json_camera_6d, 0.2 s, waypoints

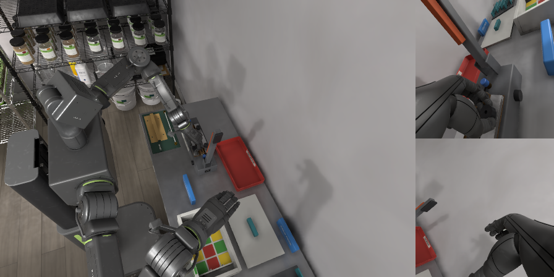R 23 184 658, 27 22 94, 60 -80 2, 81, tips 13 -10 103, 18 89 104, 3 90 105, -11 90 102, -24 88 86. L -67 46 1261, -7 59 80, -90 -38 20, 16, tips 12 -26 103, 20 -54 105, 5 -55 105, -9 -36 47, -19 -35 42. Base. Camera 1978, 7 -59 -80
{"right": {"position": [0.023, 0.184, 0.658], "rotation": [-0.749, -0.561, 0.352, 0.604, -0.797, 0.015], "gripper": 0.081, "thumb": [0.013, -0.010, 0.103], "index": [0.018, 0.089, 0.104], "middle": [0.003, 0.090, 0.105], "ring": [-0.011, 0.090, 0.102], "little": [-0.024, 0.088, 0.086]}, "left": {"position": [-0.067, 0.046, 1.261], "rotation": [-0.422, 0.711, -0.562, -0.903, -0.381, 0.196], "gripper": 0.016, "thumb": [0.012, -0.026, 0.103], "index": [0.020, -0.054, 0.105], "middle": [0.005, -0.055, 0.105], "ring": [-0.009, -0.036, 0.047], "little": [-0.019, -0.035, 0.042]}, "base": [0.000, 0.000, 0.000]}

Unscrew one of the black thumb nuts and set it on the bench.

{"right": {"position": [0.023, 0.184, 0.658], "rotation": [-0.749, -0.561, 0.353, 0.605, -0.796, 0.016], "gripper": 0.081, "thumb": [0.013, -0.010, 0.103], "index": [0.018, 0.089, 0.104], "middle": [0.003, 0.090, 0.105], "ring": [-0.011, 0.090, 0.102], "little": [-0.024, 0.088, 0.086]}, "left": {"position": [-0.067, 0.046, 1.261], "rotation": [0.103, 0.806, -0.583, -0.992, 0.040, -0.121], "gripper": 0.001, "thumb": [0.015, -0.044, 0.097], "index": [0.019, -0.045, 0.102], "middle": [0.005, -0.045, 0.100], "ring": [-0.009, -0.036, 0.046], "little": [-0.018, -0.035, 0.042]}, "base": [0.000, 0.000, 0.000]}
